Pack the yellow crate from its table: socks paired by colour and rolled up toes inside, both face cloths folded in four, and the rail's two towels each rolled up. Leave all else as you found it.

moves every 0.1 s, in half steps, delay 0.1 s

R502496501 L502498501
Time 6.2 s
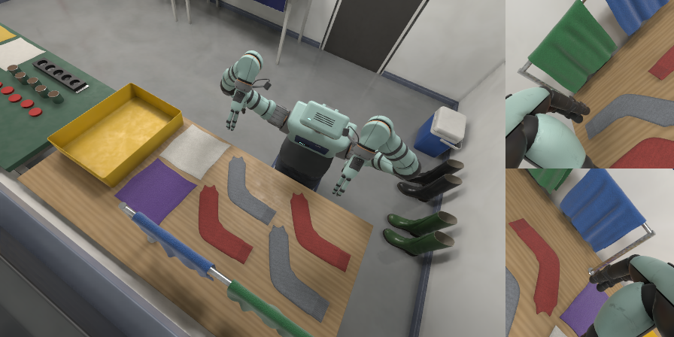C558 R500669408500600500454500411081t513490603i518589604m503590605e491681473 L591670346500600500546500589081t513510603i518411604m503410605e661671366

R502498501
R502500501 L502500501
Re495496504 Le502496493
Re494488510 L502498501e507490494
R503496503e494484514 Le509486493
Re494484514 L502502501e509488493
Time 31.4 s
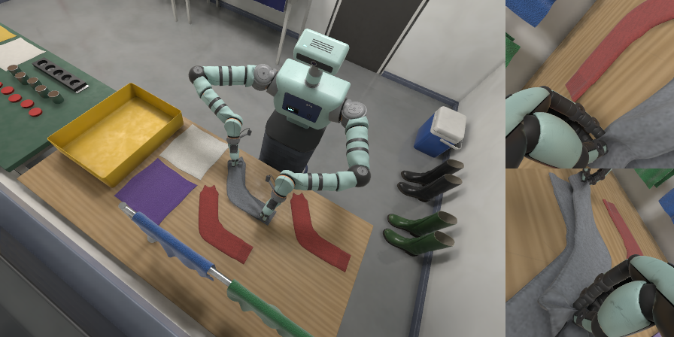C558 R501746407500600500502500400000t513535603i519545605m505544604e453683485 L537746342500600500552500586000t515464603i520453605m504453604e624691366

R515514508 L515514508
R512512505 L510512506
R507508504 L507508504
R505504503 L505504503
R503502503
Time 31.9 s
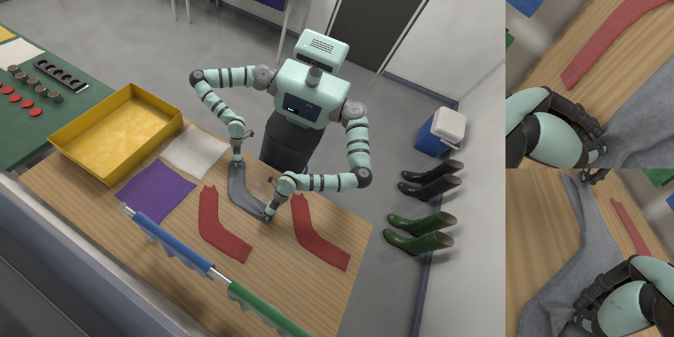C558 R504750409500600500502500400000t513535603i519545605m505544604e453686484 L540751343500600500552500585000t515464603i520453605m504453604e627693366

L502498501
hold
hold
R504500501 L504500505
R505502503 L504504507
R505502503 L504504505
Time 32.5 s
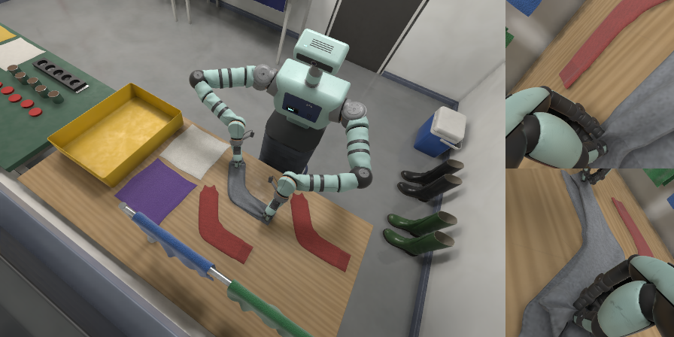C558 R504751409500600500502500400000t513535603i519545605m505544604e453687484 L541751344500600500552500586000t515464603i520453605m504453604e627694366

R503502503 L504502505i497519491
R504500505t502519491i498487494m499495498 Lt501482492i497514494m499505498
R504498507t501505498i499497498m499501500 Lt499497499i498504498m499500500
R502496508t500493501i499506500m499507501 Lt499508501i500496500m499495501
R502496508t500494501i498504500m500505501 Lt499508502i501497500m500496501
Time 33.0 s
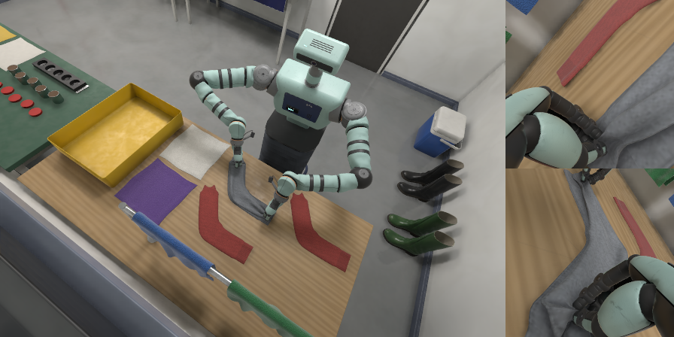C558 R505752410500600500502500400000t513535603i519546605m504545604e453688485 L541752344500600500552500586000t513465603i517452605m503452604e627695366

R503496510t500487502i498510501m500510501 Lt500514502i501491501m500492501
R503498510t500494501i499505501m500504501 Lt500506501i500496501m500497501
R501498510t500492500i500508500m500507500 Lt500508500i500493500m500493500
R501498510t500499500i501501500m500501500 Lt500501500i500499500m500499500
R501496510t500494500i501506500m500506500 Lt500506500i500494500m500494500
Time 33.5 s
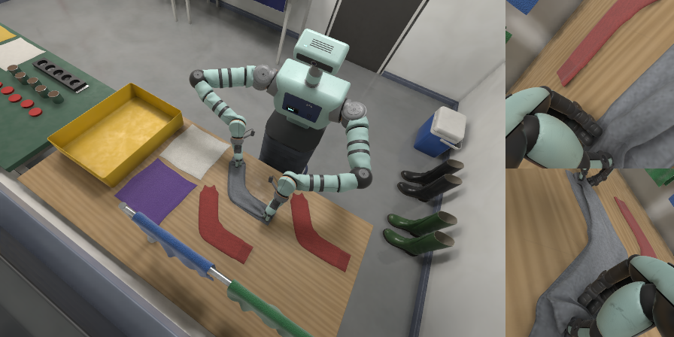C558 R505752412500600500502500400020t513523604i517556605m504555605e453687486 L541752344500600500552500586021t513478605i518444605m503444605e627695366

R501496510t500498500i500502500m500502500 Lt500502500i500498500m500499500
R502496508t500493500i500507500m500507500 Lt500507500i500493500m500493500
R502498506t500498500i500501500m500501500 Lt500501500i500499500m500499500
R501498504t500493500i500506500m500506500 Lt500506500i500494500m500494500
R501496504t500492500i500507500m500508500 Lt500508500i500493500m500493500
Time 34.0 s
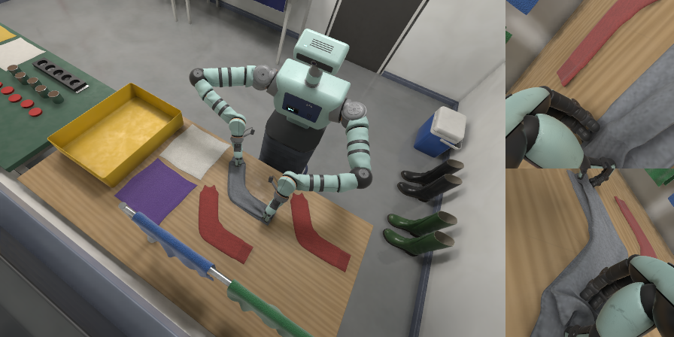C558 R505752414500600500502500400030t512518605i518561605m503561605e453687488 L541752344500600500552500586032t512482605i518438606m503439605e627695366

Ri500507500 Lt500507500
hold
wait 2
R502498501
L502496501
R502492501 L502492501
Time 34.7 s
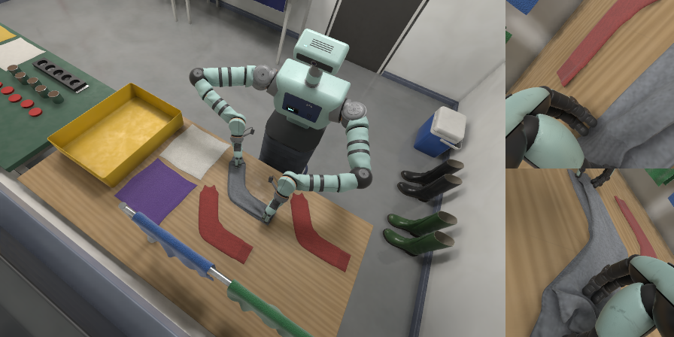C558 R504752415500600500502500400046t512510605i518568605m503569605e453687488 L541752344500600500552500585045t512489605i518432606m503432606e628695366

R501486502 L502486501
R501480502 L502478501
R502478501 L502472501
R502478501 L501470502
R502480501 L501468502
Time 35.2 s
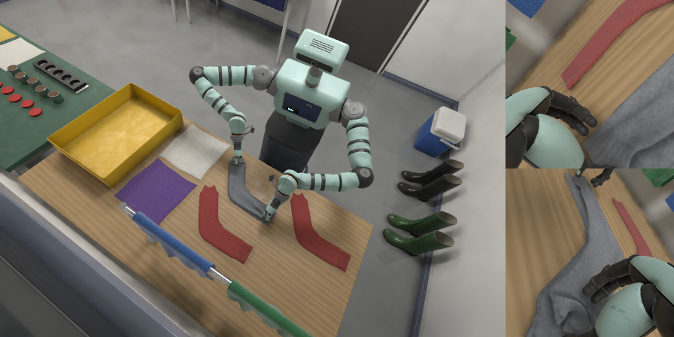C558 R504749415500600500502500400046t512510605i518568605m503569605e453685489 L541749344500600500552500586045t512489605i518432606m503432606e628692366

R502486501 L506468500500504500500
R501490502 L514468498500506500500i500501500m500501500
R502490501 L526466495500508500500
R502492501 L536464494500508500500t500499500
R502492499 L545462491500508500500
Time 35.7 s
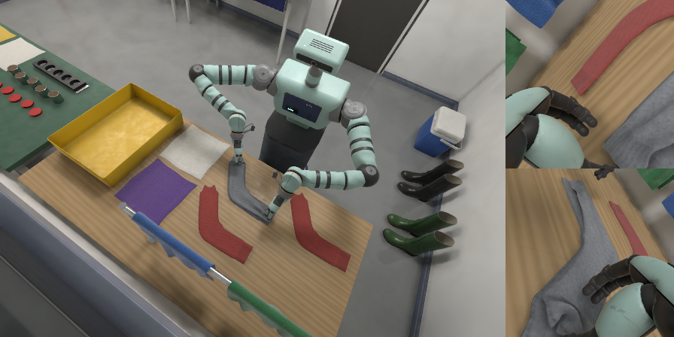C558 R504746415500600500502500400046t512510605i518568605m503569605e453682489 L545740344500600500556500583045t512490605i518432606m503432606e634687366

R502492499 L555462489500508500500e552472502
R502492501 L565460488502508499500t500499500i500501500m500501500
L573458486502510499500
R502494501 L581456484500510500500t501495499i500503499m500502499
L586456482500508500500t500499500i500501500m500501500
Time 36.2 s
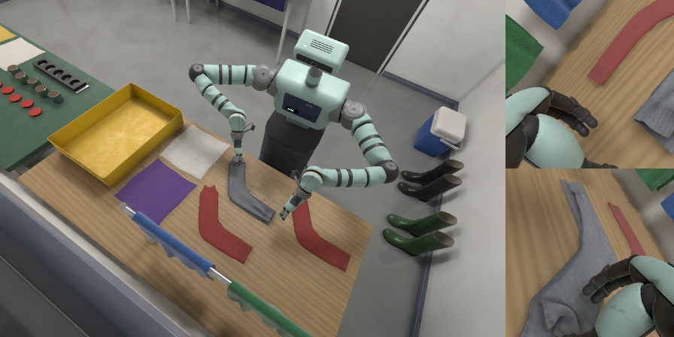C558 R504745415500600500502500400046t512510605i518568605m503569605e453682489 L562729340500600500563501578043t512488605i518433606m503433606e653679369

L590454481502508499500
R501496502 L588456481501506498500t500501500
L555472489501504498500
L520488496
L502496499500500500500
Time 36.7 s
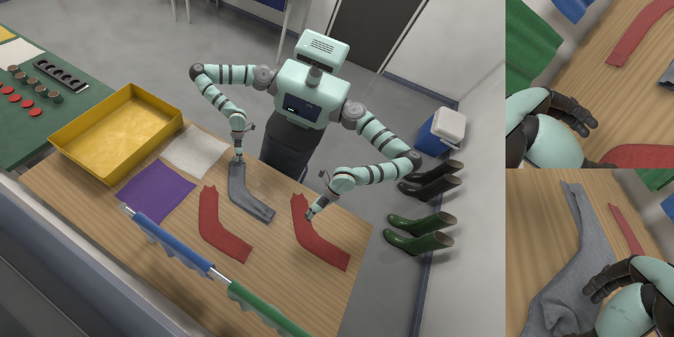C558 R505744415500600500502500400046t512510605i518568605m503569605e453682489 L581720336500600500567500574041t513487604i518434606m503434606e668674375

hold
hold
R502498508498500501500t500502500
R501500512t500504500i500497500m500497500
R500504516496500501500i500498500m500499500
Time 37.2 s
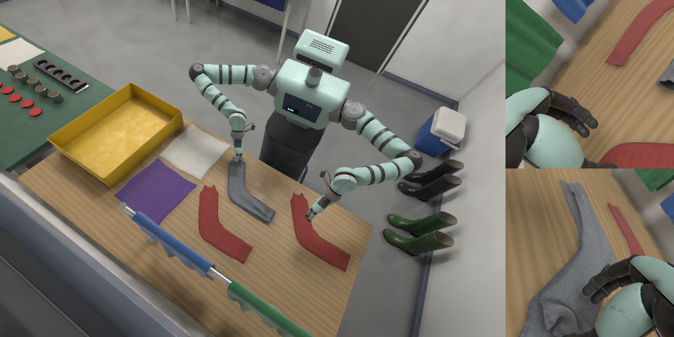C558 R505744415500600499502499400045t512511604i518568605m503569605e453682490 L581720336500600500567500574041t513487604i518434606m503434606e668674375

R499506519494502502500t501511498i500493499m500496499
R500506516494502500500t500504500i500496500m500495500
R501506512496500499500i500496500m500495500 L501498502
R500510506498500501500t500499500i500499500m500499500
R501512502t501510498i500493499m500497499
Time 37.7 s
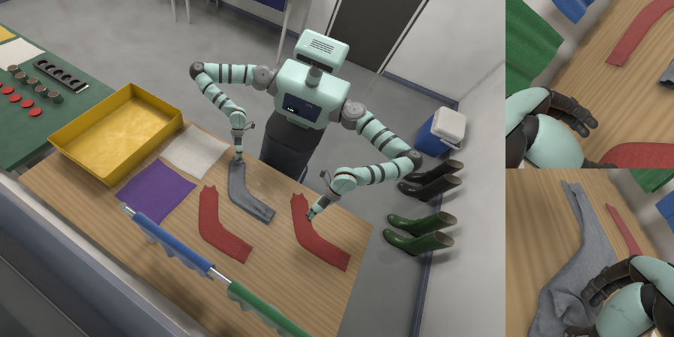C558 R504747419500600495501495400032t513518604i518562605m503563605e452683494 L581720336500600500567500574041t513487604i518434606m503434606e668674375

R501512502t500500501i500499500m500498500
R501514502t500504500i500497500m500497500
R502516501t499495501i500503501m500500501
R502516501
R501512502
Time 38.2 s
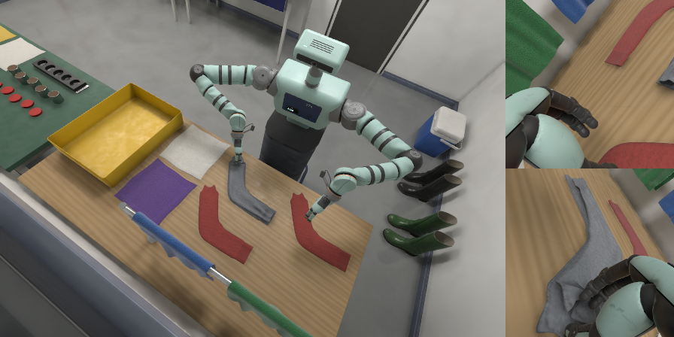C558 R504752419500600495501495400028t513520604i518560605m504561605e452687493 L581720336500600500567500574041t513487604i518434606m503434606e668674375

R501508502t500498500
hold
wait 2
R501498502
R501500502
R501502502
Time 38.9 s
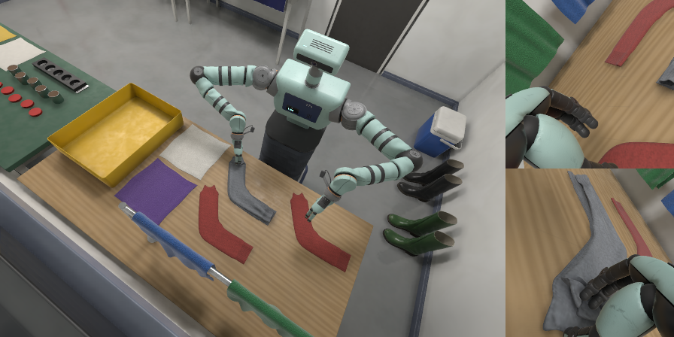C558 R504753419500600495501495400031t513517604i518561606m503561606e452688493 L581720336500600500567500574041t513487604i518434606m503434606e668674375

R501502502
R501502502
R501502502m500500499
Rt500503499i500497499m500498499
R501502502t501507499i500494499m500497499
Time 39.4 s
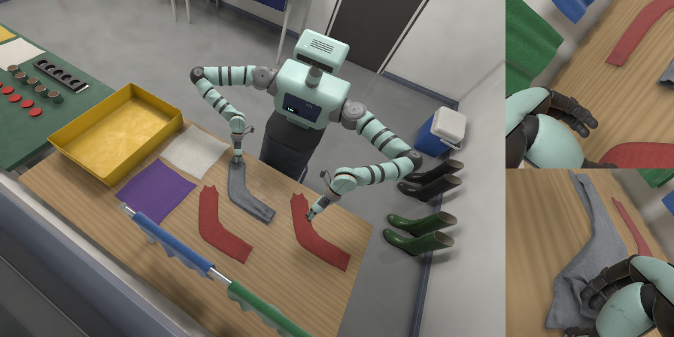C558 R504754419500600495501495400031t513517604i518561606m503561605e452689493 L581720336500600500567500574041t513487604i518434606m503434606e668674375

Rt500501500i500498500m500499500
Rt500507499i500495499m500498500
Rt500499501i500499500m500499501
Rt500504499i500496499m500499500
Rt501512497i500492498m500496499
Rt500501500i500501500m500499500
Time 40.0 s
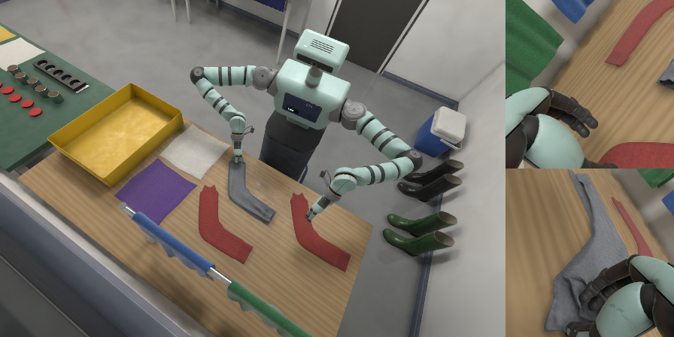C558 R504755419500600495501495400018t513526603i518554604m504558605e452689493 L581720336500600500567500574041t513487604i518434606m503434606e668674375

Rt500504499i500499500m500498500
R501500502t499493502i500504502m500501501
Rt500503500i500498500m500499500
Rt501510497i500494498m500496499
Rt502519493i499489496m500493498
Ri499490497
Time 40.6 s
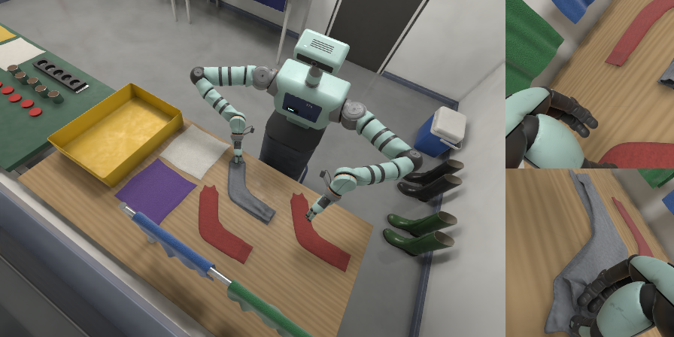C558 R504755418500600495501495400003t514535601i518549603m504554604e452689493 L581720336500600500567500574041t513487604i518434606m503434606e668674375

R501500502t501509497
Rt501505499i500495499m500498500
R501500502t500503499i500496499
R501502502t500500501i500497500m500500501
Rt500498501i500499500
Rt500496502i500500501
Rt500498501m500500501
hold
Rt500504498i500497499m500499500
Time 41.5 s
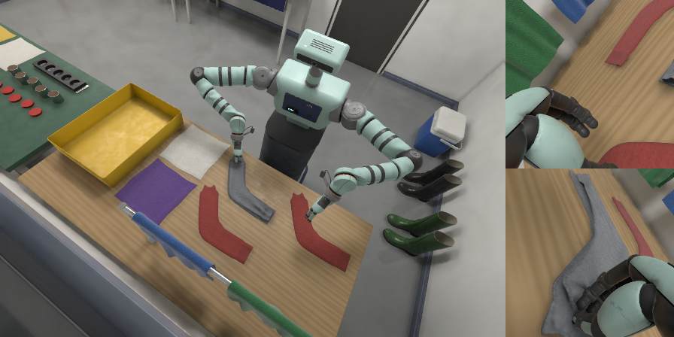C558 R504755418500600495501495400000t513536602i517547604m504550604e452689493 L581720336500600500567500574041t513487604i518434606m503434606e668674375

Rt501509497i500494498m500497500
R501502504t502515493i500490496m500495498
R501500504t503519490i500486494m500493498
Rt503521489i499485493
R501502502m500495498
Rt504514493i499488494
Ri502487494m501495498
